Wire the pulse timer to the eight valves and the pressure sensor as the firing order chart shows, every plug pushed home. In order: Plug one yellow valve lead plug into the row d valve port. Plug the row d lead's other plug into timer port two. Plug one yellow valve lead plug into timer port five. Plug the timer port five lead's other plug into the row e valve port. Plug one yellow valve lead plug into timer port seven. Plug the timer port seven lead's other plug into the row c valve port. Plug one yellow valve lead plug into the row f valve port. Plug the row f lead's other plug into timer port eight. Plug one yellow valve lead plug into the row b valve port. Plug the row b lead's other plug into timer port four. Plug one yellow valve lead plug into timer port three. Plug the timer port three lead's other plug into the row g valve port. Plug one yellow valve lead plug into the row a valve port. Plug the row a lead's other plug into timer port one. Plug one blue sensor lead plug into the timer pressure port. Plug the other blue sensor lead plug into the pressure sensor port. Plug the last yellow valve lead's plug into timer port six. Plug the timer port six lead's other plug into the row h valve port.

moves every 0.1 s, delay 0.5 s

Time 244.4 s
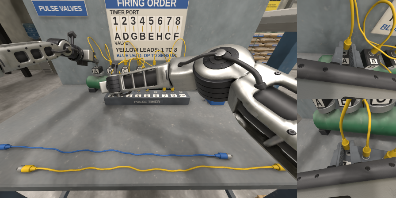C532 R454560380461543581590500543016e536515302 L425535414515543589599499484016e408515293 E500532

R500521501 L500521500
L500521500
R500516501 L500519501
R500508501 L500508501
R500500501e497492498 L500500501
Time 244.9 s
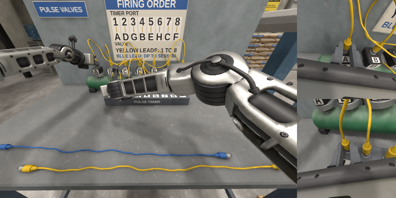C532 R454562380460540583590500543016e536518303 L425537414515540591599500484016e406516294 E500532

R500498501 L500498500
hold
R500498500
hold
R500498500500500500510 L500498500501500500510
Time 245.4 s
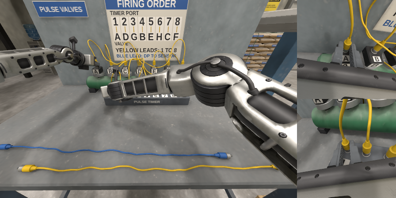C532 R454563380461542582590501543016e536518302 L425538414515542589599499484016e407516293 E500532

hold
L500499499
hold
R501500498 L500499498
R506495488 L498494488
R511488477 L496488475
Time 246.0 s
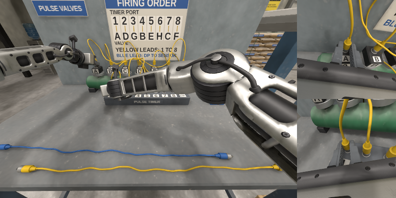C532 R454563380461543581590500543024e536517302 L425538414515543589599499484027e407516293 E500532

R516481465 L493482461e472476467
R520478458 L492479453
R525478455499499498500e530465491 L491479450498501501500
R528482456497498495500e530464487 L491483452496503503500e471498462
R532490464494495491500e532468485 L490491459494506506500e477508471
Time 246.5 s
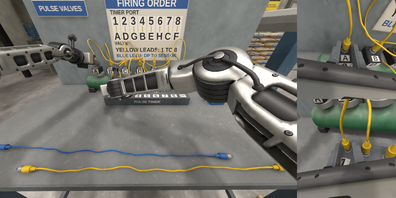C532 R456561376461543582590501543026e540513302 L424536410515542589599500484026e402512288 E500532

R534498472491492487500 L490499468493508509500
R535503479490491485500 L491504475492509510500
R535505481490491485500 L491506477491509511500
R534505482490491485500 L491506478491509511500
R534504482490491485500e523486485 L492506479491509510500
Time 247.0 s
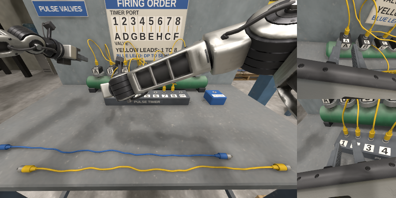C532 R468550354461546579589497545026e557496297 L420526386516545588598502481026e387507269 E500532

R534504483490491485500e522490486 L492507479491509510500
R534504482490491485500 L490506478491509510500
R535504482490491485500 L490506478491509510500
R535504482490491485500 L490507478491509511500
R534503483490491486500 L489509477491510512500
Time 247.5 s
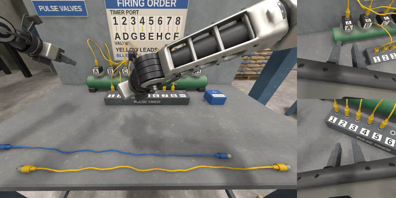C532 R485551344464566565579485559026e569488291 L415527374519559578593515466026e383509263 E500532

R534503483490492486500 L489510475490510512500
R532503483491492486500 L489512475489510512500
R530502485491492487500 L489513475489511513500
R528502486492493488500e509499494 L488514475489511513500
R527502487493494489500 L488514476490510512500
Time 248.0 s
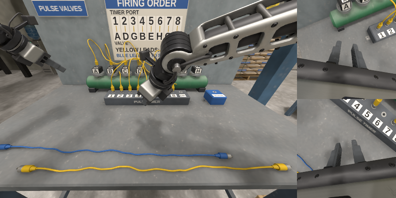C532 R505553334476586545561477576026e584486284 L410531361517576563580526446026e381510259 E500532

R526501487493494489500 L488514476490510512500
R527501487492494489500 L488514476489511513500e499498495
R527501487493493489500 L487514476489511513500
R527501487493493489500 L488513476490510512500
R526501488493494489500 L488514475489510512500
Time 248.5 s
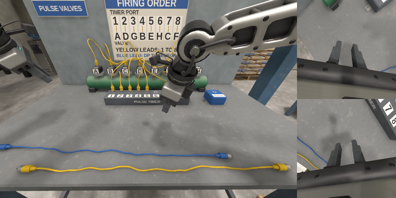C532 R521554325492596528544478587026e591487281 L404538347509589544561530427026e380511256 E500532

R526501488493494489500 L487513476489511513500
R526501487493494489500 L487513476490511513500
R527500487493494489500e504498494 L487513476490511513500
R527500488493493489500e504497494 L487512476489510512500
R526501488493493489500 L488513477489510512500
